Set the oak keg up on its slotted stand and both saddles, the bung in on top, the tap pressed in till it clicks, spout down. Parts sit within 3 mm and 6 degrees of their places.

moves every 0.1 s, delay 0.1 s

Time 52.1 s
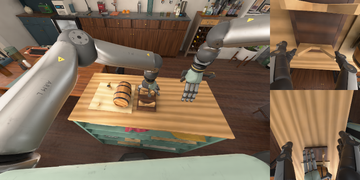C550 R574605342500600500489500401126t500425645i523574647m500574647r477574647e613501285 L524634360505597523401502512104t500564646i523417643m500442647r477418644e459531315

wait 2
Lt500484502i500502501m500521502
Lt500491503i500504502m500515503r500502501
Lt500500502i500506502m500500503r500505502
Lt500510500i500507502m500488500r500507502
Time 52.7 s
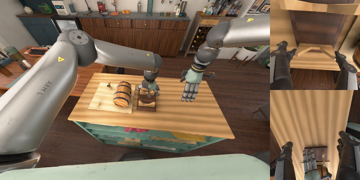C550 R574605342500600500488500401126t500425645i523574647m500574647r477574647e613501285 L524634360505597523401502512105t500564646i523419644m500441648r477419644e459531315

Li500505502r500506502
Lm500490498
Lt500505498m500493498
Lt500503499i500501500
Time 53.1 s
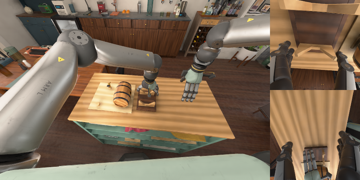C550 R574605342500600500489500401126t500425645i523574647m500574647r477574647e613501285 L524634360505597523401502512126t500573646i523425647m500430648r477425646e459531315

hold
L497488496500500501500
L494470491500500503500
L487459486501500506500
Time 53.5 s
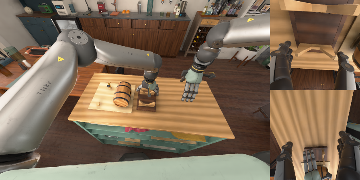C550 R574605341500600500489500401126t500425645i523574647m500574647r477574647e613501285 L523631359504597523401501512126t500576645i523426647m500427647r477426647e458527314

L477462481502500509500
L469467480502500510500e494471491
L463472481501500511500e492472490
L460478481501499511500e494472488
